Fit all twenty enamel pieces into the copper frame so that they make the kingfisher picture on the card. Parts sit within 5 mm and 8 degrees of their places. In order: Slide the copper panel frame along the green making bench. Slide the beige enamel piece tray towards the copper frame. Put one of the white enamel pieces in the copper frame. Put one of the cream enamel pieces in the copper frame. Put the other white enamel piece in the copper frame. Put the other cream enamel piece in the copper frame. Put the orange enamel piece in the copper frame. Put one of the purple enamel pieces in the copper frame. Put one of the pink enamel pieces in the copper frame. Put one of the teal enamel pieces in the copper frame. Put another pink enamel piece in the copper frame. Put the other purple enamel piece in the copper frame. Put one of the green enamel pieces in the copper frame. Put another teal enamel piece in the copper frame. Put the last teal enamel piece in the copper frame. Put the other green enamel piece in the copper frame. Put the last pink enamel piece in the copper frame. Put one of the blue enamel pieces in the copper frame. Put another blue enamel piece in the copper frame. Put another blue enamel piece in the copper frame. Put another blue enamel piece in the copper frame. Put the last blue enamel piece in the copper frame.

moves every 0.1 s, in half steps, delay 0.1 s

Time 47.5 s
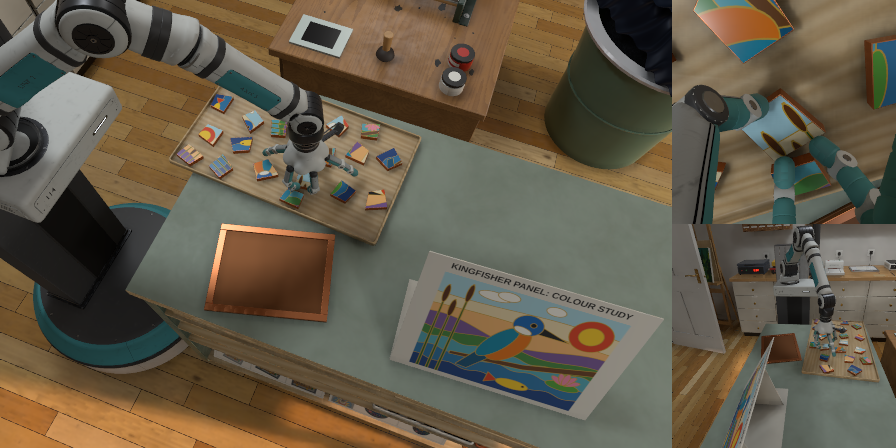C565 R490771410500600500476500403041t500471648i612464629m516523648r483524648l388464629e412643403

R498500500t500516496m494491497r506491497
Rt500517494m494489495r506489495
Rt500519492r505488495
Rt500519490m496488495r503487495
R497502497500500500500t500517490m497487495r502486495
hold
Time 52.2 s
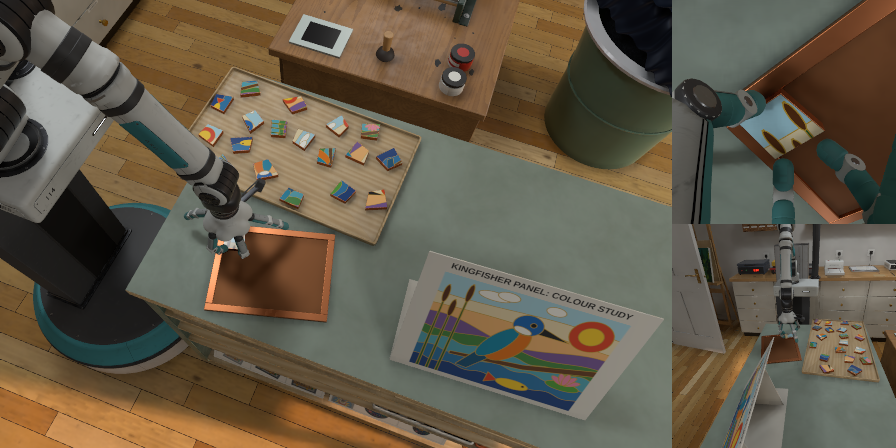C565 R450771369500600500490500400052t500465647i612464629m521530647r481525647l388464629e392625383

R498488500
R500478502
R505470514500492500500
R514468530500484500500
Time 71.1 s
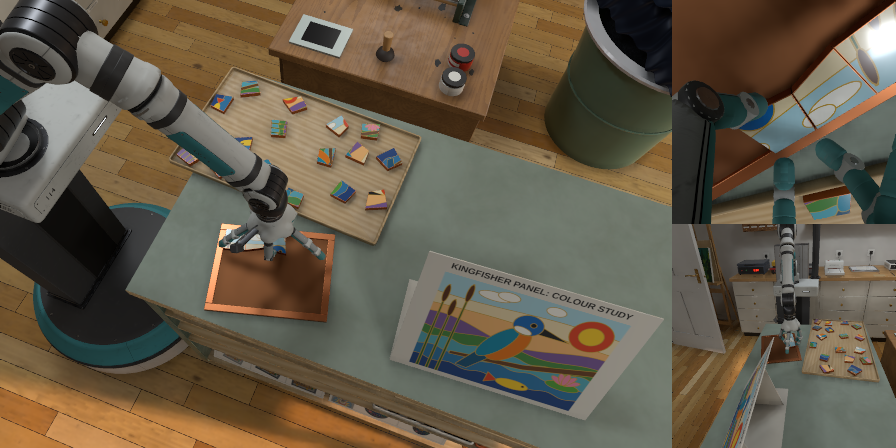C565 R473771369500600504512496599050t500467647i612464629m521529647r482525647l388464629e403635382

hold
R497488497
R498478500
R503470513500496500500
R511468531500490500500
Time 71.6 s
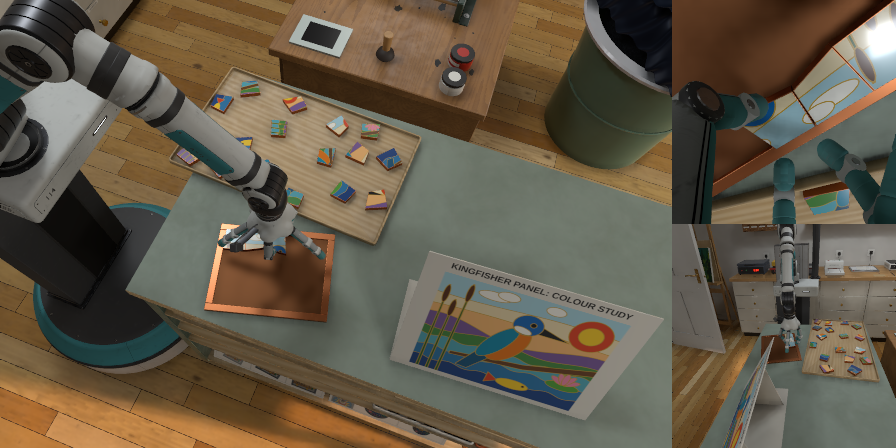C565 R473769369500600504512496599050t500467647i612464629m521530647r482525647l388464629e402634383

R524472557498482500500
R535480580498476500500
R542490594499472498500
R544496601500470498500
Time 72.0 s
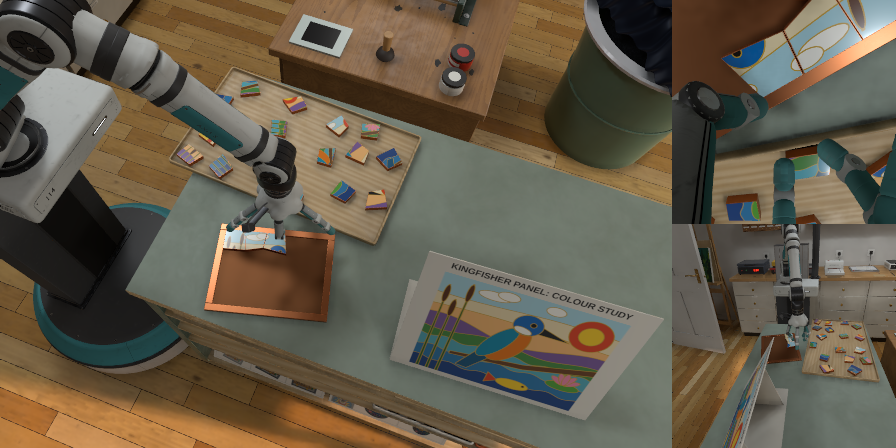C565 R480763384500600503497497600050t500467647i612464629m521530647r482525647l388464629e403634391

R543498605500468500500
R543498605500468500500
R546498603500468498500
R546498603500468498500
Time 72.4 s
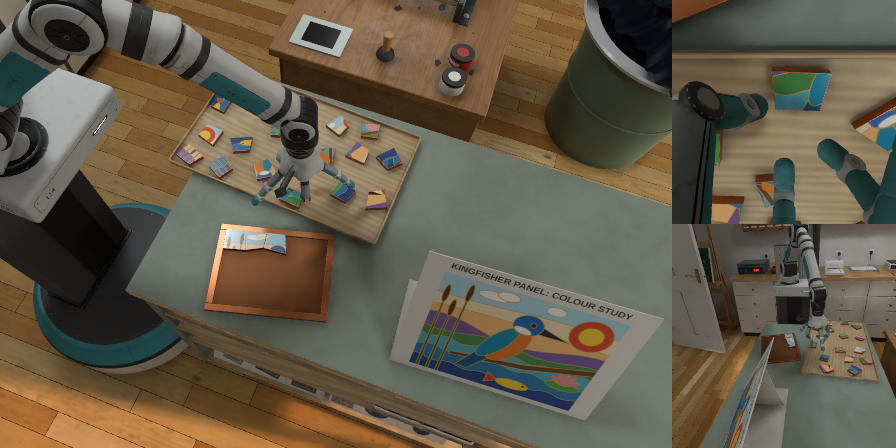C565 R490763407500600502473498596050t500467647i612464629m521530647r482525647l388464629e409640402

R545498605499468498500
R545498605499470498500
R544498603500470498500
R544500601500468498500
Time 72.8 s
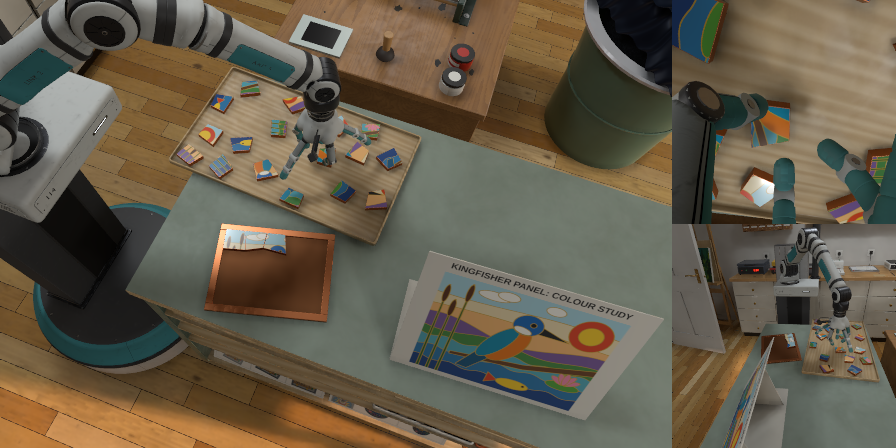C565 R501763431500600500450500587050t500467647i612464629m521530647r482525647l388464629e415650413

R540506593500470500500
R533510580500476500500
R524512557500484498500
R514510536500490498500
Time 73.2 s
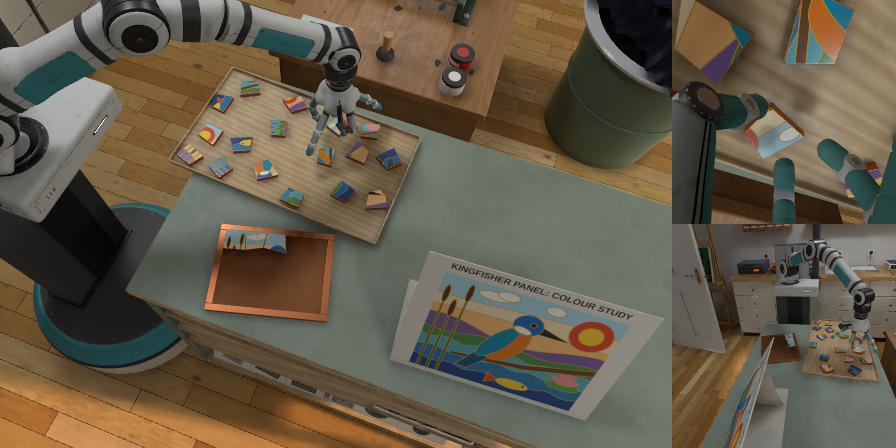C565 R509765450499600500433500575050t500467647i612464629m521530647r482525647l388464629e420664422

R505504515
R499500504502498499500
hold
hold
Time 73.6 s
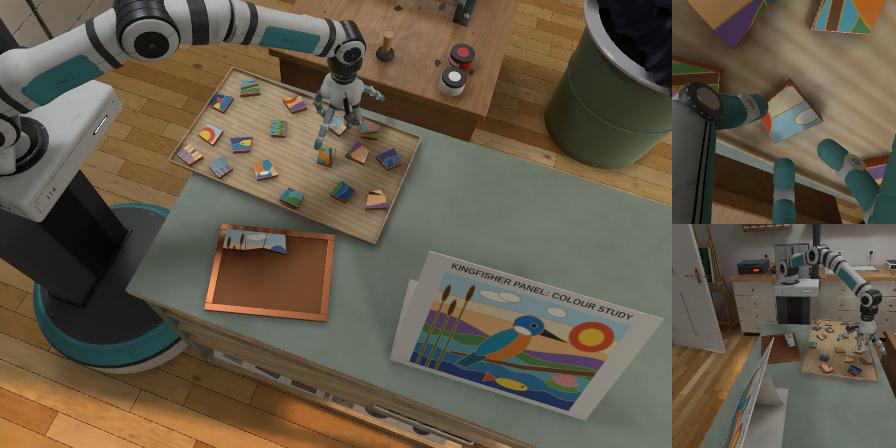C565 R511767453500600500431500572050t500467647i612464629m521530647r482525647l388464629e420667423

R497510497500502500500
R497524497
R496524499
R496514499
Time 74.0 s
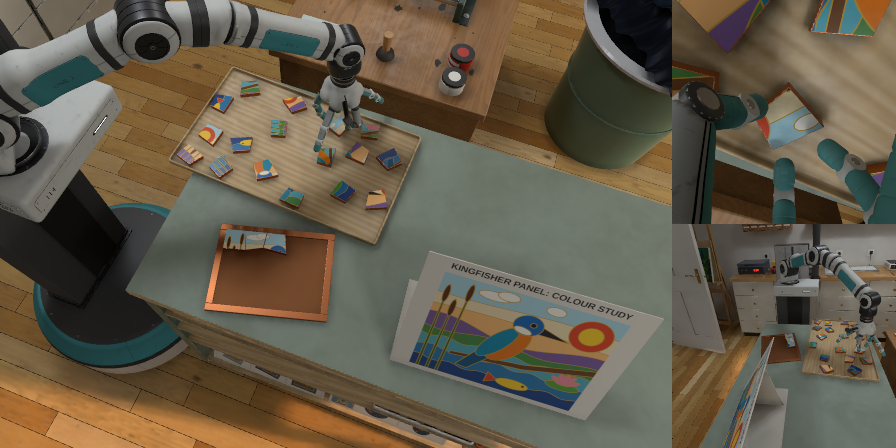C565 R511770453500600500431500573050t500467647i612464629m521530647r482525647l388464629e421668423

hold
hold
hold
Rt500509501m496494500r503495501
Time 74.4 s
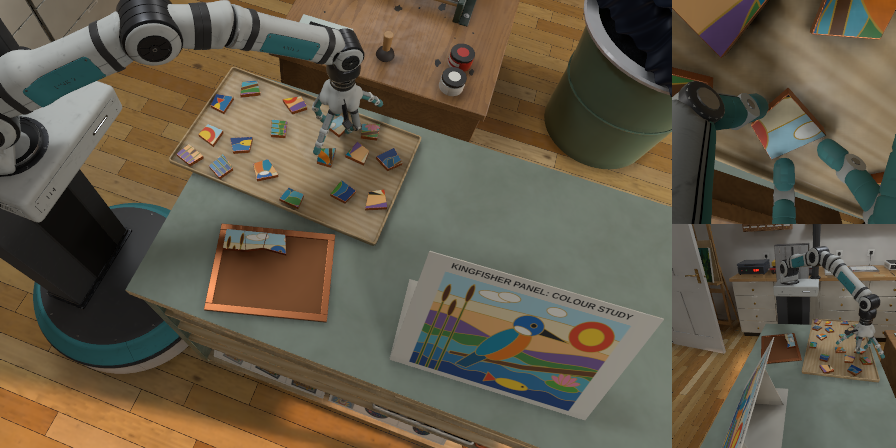C565 R511772453500600500431500573050t500467647i612464629m521530647r482525647l388464629e421669423

hold
Rt500510500m496494500r504495500
Rt500508499m497495499r504495499
Rt500510498m496493499r505493498
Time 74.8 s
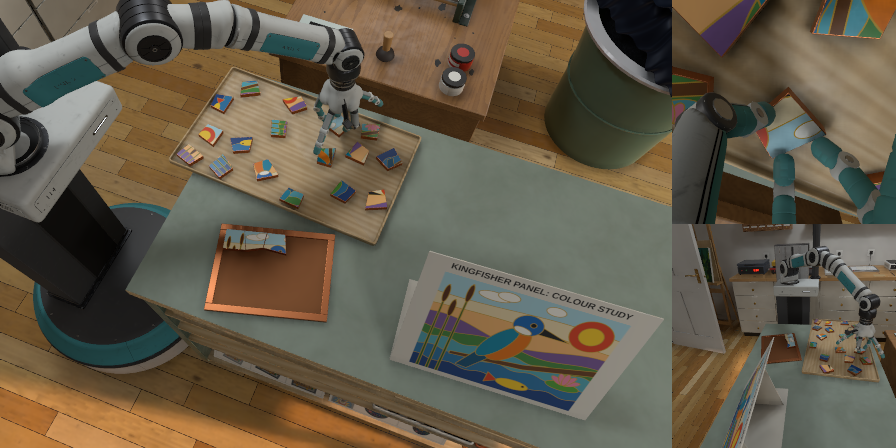C565 R511771453500600500431500573036t500477647i612464629m517525648r485521648l388464629e421669423

Rt500511497m495491498r505491497
Rt500513495m495490497r506489495
Rt500514493m495488495
Rt500515491m497488495r505488495
Rt500515490m498487495r504487495
hold
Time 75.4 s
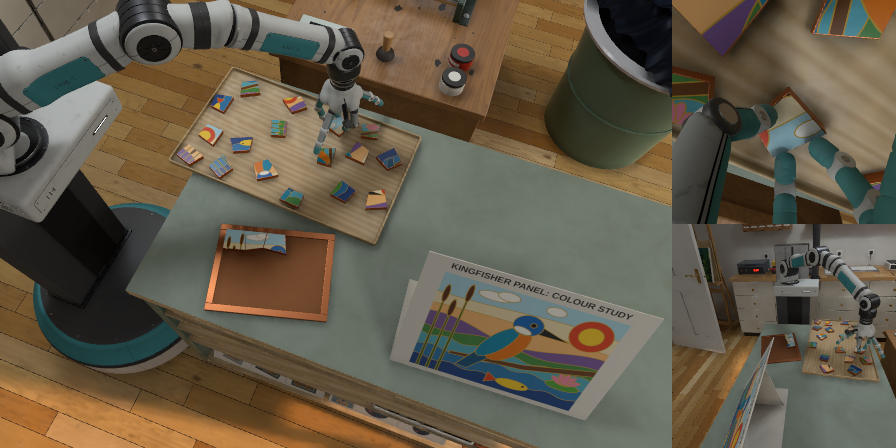C565 R511771453500600500431500573035t500478648i612464629m516525648r486521649l388464629e421669423

hold
R497484497
R497470495
R493464484500504500500
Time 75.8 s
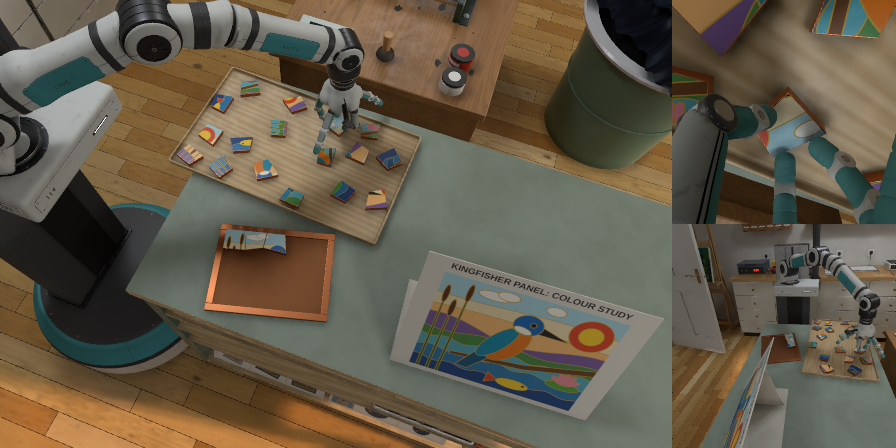C565 R511770453500600500431500573035t500477647i612464629m516524648r486521649l388464629e421667423

R489470469500508500500
R481478440500514500500
R474486416500520500500
R470492401500524500500
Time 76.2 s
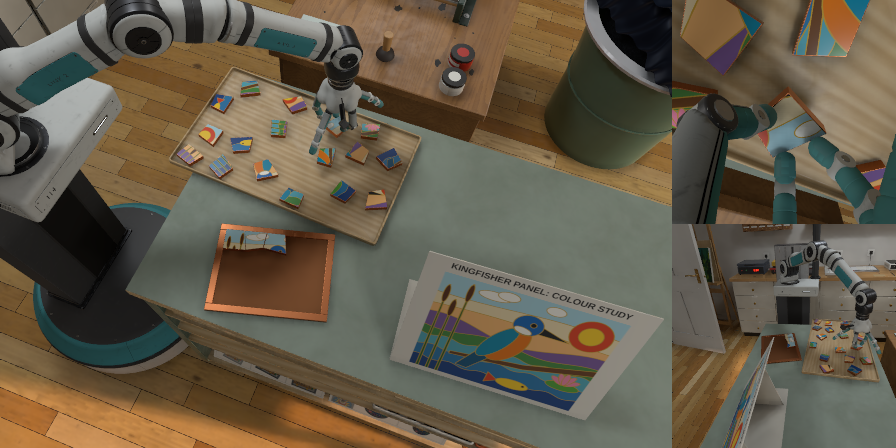C565 R508764443500600500438500578035t500477647i612464629m516524648r486521649l388464629e418657417

R470494392500526500500
R468496390498526500500
R466498389498526501500
R466498391500526502500
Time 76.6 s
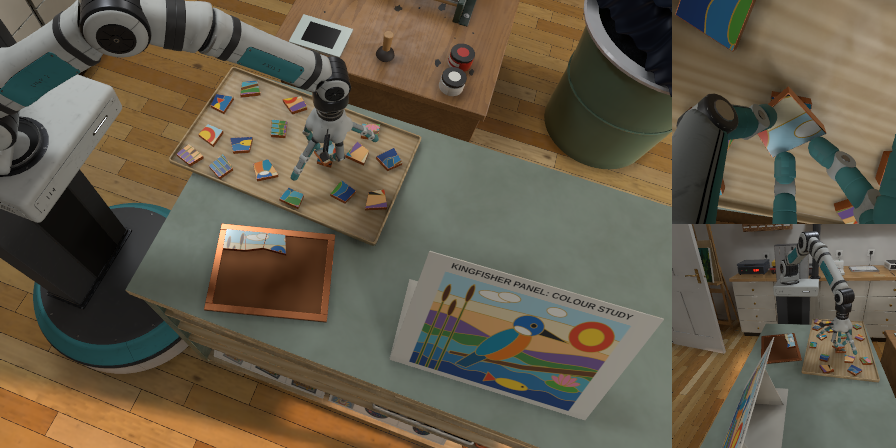C565 R501764420500600500454500589035t500477647i612464629m516524648r486521649l388464629e414647406

R468496392500528500500
R468496392500526500500
R468498390498526500500
R468498390498526500500
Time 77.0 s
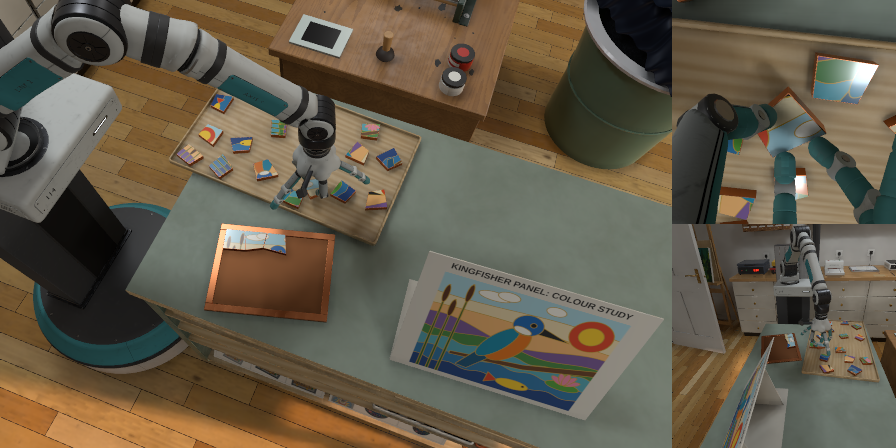C565 R495764396500600501473499596035t500477647i612464629m516524648r486521649l388464629e411641395

R470500392500526502500
R471504403500524500500
R474508416500520500500
R482508438498514500500
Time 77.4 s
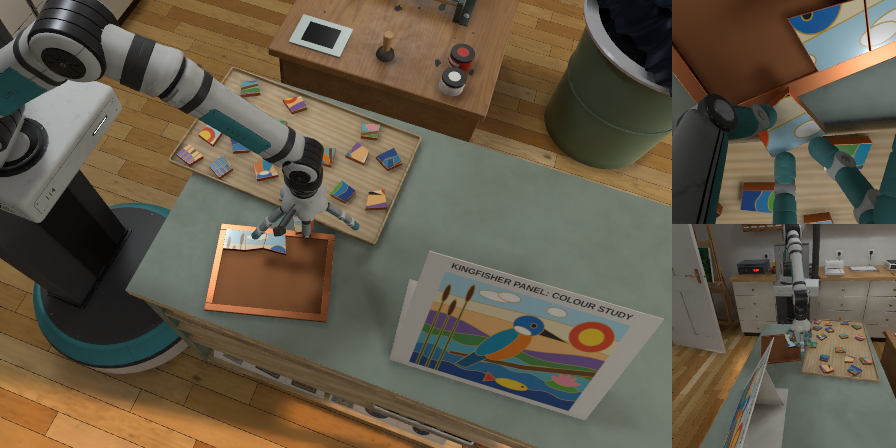C565 R489765376500600501490499600035t500477647i612464629m516524648r486521649l388464629e408640387

R486508462498510501500
R492504482
hold
R498498500
